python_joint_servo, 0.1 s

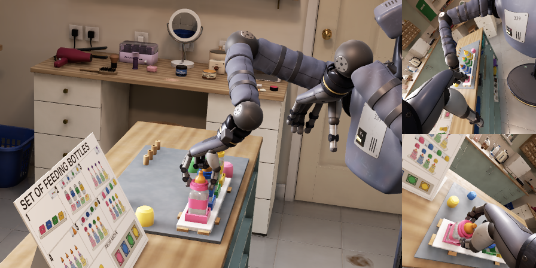R joints 109 19 -115 106 71 -87 124, 538 -87 123, 1 0 -100, 80 -60 1, 42, tips 15 18 124, 24 75 125, 6 75 125, -10 40 61, -21 40 55. L joints 95 64 -55 115 127 -90 -21, 371 200 342, 0 0 -100, -9 100 0, 96, tips 15 12 123, 21 -106 124, 4 -106 125, -13 -107 122, -28 -104 102. Torso joints 661. Camera 1022 1429 784, -29 -91 -32, -96 28 7
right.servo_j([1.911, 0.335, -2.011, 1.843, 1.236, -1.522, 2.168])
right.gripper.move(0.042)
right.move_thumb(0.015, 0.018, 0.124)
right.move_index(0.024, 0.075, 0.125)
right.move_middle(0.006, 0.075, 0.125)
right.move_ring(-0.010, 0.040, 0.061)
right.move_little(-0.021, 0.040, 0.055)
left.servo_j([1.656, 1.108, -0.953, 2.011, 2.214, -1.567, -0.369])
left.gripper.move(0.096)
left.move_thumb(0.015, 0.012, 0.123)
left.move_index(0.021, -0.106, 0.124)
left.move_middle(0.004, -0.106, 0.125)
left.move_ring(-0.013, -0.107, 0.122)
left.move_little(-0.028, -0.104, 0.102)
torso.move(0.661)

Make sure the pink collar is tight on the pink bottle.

right.servo_j([1.904, 0.319, -2.005, 1.821, 1.256, -1.550, 2.203])
right.gripper.move(0.027)
right.move_thumb(0.017, 0.047, 0.116)
right.move_index(0.022, 0.059, 0.122)
right.move_middle(0.005, 0.060, 0.120)
right.move_ring(-0.010, 0.040, 0.058)
right.move_little(-0.021, 0.040, 0.053)
left.servo_j([1.656, 1.109, -0.954, 2.011, 2.214, -1.567, -0.370])
